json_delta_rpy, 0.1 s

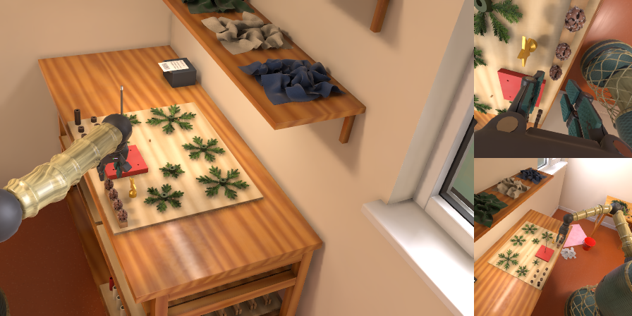R 685 -59 939, -10 35 -93, -97 -26 1, 42. Camera 700 -1456 2084, 21 77 -61, 98 -18 12

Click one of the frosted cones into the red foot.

{"arm": {"position": {"x": -0.1, "y": 0.8, "z": -0.8}}}
